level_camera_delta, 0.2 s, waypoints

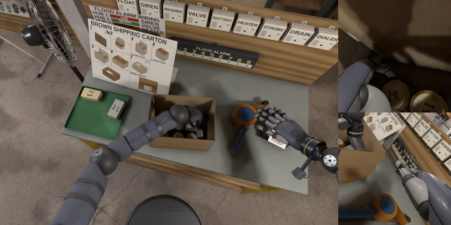R 364 761 213, -12 97 19, -52 -23 83, 27, tips 55 104 74, 26 141 100, 4 151 106, -17 144 98, -40 123 85. L 104 954 314, -8 98 -18, -75 -18 -63, 46, tips 14 -13 124, 24 -74 126, 6 -74 125, -10 -43 56, -22 -41 51. Base. Camera 992, -1 93 37, 100 1 0

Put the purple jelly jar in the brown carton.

R500500500500500500501t500499500i500503496m500503496r500500500l500500500 L500500500500500500486t500491499i500505499m500504499r500500500l500500500 B500500500
